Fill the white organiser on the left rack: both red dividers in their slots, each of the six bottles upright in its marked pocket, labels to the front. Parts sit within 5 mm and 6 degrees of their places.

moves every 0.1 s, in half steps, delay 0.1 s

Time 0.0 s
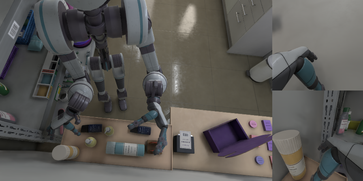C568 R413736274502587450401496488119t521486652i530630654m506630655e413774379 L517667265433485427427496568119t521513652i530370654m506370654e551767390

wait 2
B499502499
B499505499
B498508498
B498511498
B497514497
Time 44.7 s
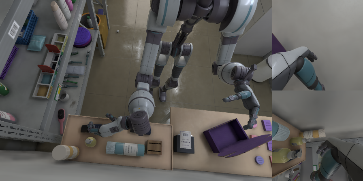C568 R466716287449567554421487440074t521511653i530605655m506605655e529748364 L623666292419485444443496582119t521513652i530370654m506370654e684766406

R554552414503516484500e543444439
R540570436502510486500
R523578461502506490500
R506572491
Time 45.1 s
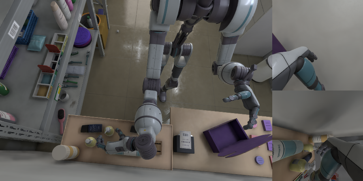C568 R478726270463570561413498450074t521511653i530605655m506605655e539736350 L623667292419485444443496582119t521513652i530370654m506370654e684766406

R494550509498502498500
R492522513
R497508508
hold
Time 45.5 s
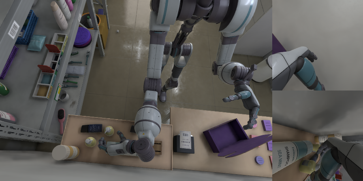C568 R478737270466571562412500452074t521511653i530605655m506605655e540738353 L622666292419485444444496582119t521513652i530370654m506370654e684766406

hold
hold
hold
hold
hold
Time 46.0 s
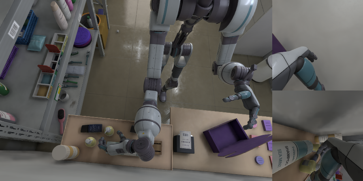C568 R478737271466571562412500452074t521511653i530605655m506605655e540739353 L622666292419485444444496582119t521513652i530370654m506370654e684766406

R500502500
R500504500
hold
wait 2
R496508510
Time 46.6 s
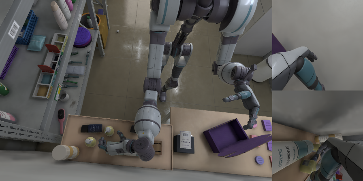C568 R478738271466571562412500452074t521511653i530605655m506605655e540739353 L622666292419485444444496582119t521513652i530370654m506370654e684766406

R493518517
R487528526
R485532528
R483532527
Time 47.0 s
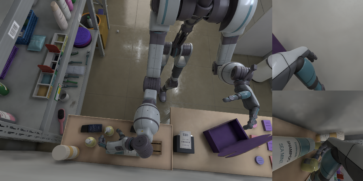C568 R476742274466571562412500452074t521511653i530605655m506605655e540742356 L623667292419485444444496582119t521513652i530370654m506370654e684766407

R485530526
R488522520
R493516515
R497508508
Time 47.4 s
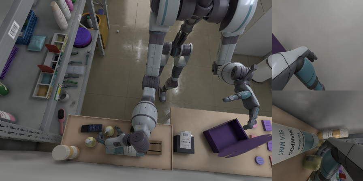C568 R474747279466571562412500452074t521511653i530605655m506605655e539746361 L622666292419485444444496582119t521513652i530370654m506370654e684766406

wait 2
Rt500506500i500497500m500496500
Rt500508500i500495500m500495500
Rm500495500
Ri500495500m500495500
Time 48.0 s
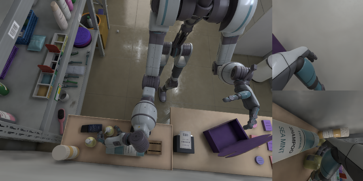C568 R473748280466571562412500452067t521515653i530602655m506603655e539747362 L622667292419485444444496582119t521513652i530370654m506370654e684766406

Rt500503500i500495500m500495500
Rt500503500i500495500m500494500
Rt500503500i500495500m500494500
Rt500503500i500494500m500494500
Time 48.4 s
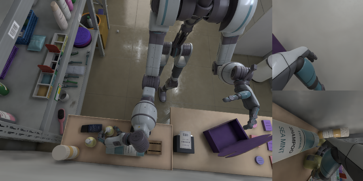C568 R473748280466571562412500452056t521520653i530596655m506596655e539747362 L622667292419485444444496582119t521513652i530370654m506370654e684766406

Rt500504500i500494500m500494500
Rt500504500i500498500m500494500
Rt500503499i500498499m500499499
Rt501510499i500494499m500498499
Rt501517497i500489498m500496498
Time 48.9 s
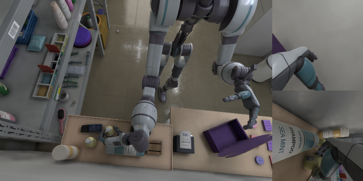C568 R473748280466571562412500452049t521522653i530592655m506590655e539747362 L623667292419485444443496582119t521513652i530370654m506370654e684766406

Rt501518497i499488498m500494498
R500496500t501518497i499487498m500493498
R500490500
R500482500
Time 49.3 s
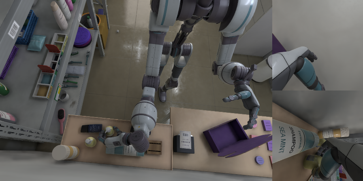C568 R473748280466571562412500452047t521523653i530591655m506590654e539747362 L622667292419485444443496582119t521513652i530370654m506370654e684766406

R500472500t501518497
R500468500
R500466500
R500476500
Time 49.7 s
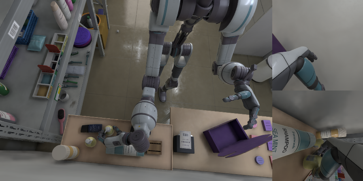C568 R473743280466571562412500452047t521523653i530591655m506590654e539746361 L622666292419485444444496582119t521513652i530370654m506370654e684766406

R500488500
hold
hold
hold
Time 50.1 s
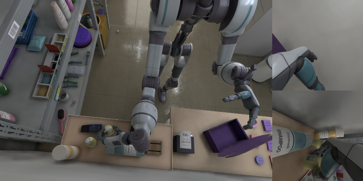C568 R473740280466571562412500452047t521523653i530591655m506590654e539745360 L622667292419485444443496582119t521513652i530370654m506370654e684766406

R493490515
R486482532500498502500
R475472552500492502500
R466468567500486502500
